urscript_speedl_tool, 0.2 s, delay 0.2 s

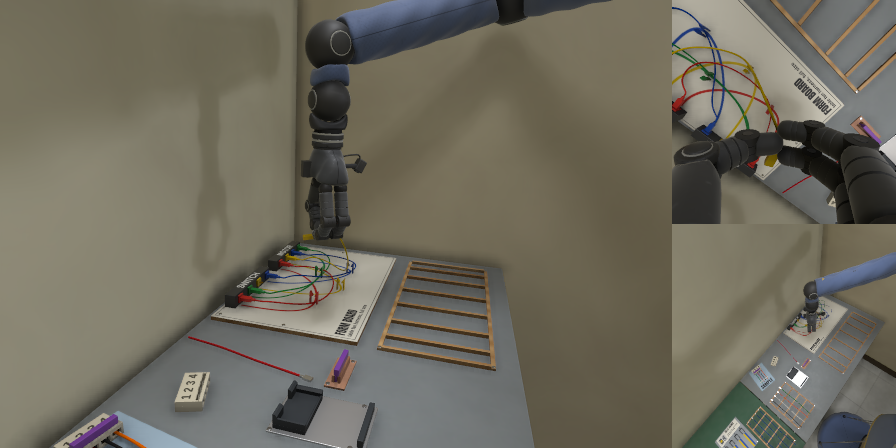R -14 278 886, -1 100 -1, 40 0 -92, 0, tips 0 -13 158, 15 2 160, -15 4 160. Base. Camera 446, 1 27 96, 100 -4 0

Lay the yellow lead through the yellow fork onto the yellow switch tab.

speedl(in_tool([-0.053, -0.023, 0.010, -0.01, 0.01, 0.69]), a=5)
rq_move(255)
set_thumb([0.000, 0.000, 0.000])
set_index([0.000, 0.000, 0.000])
set_middle([0.000, 0.000, 0.000])
set_base([0.000, 0.000, 0.00])
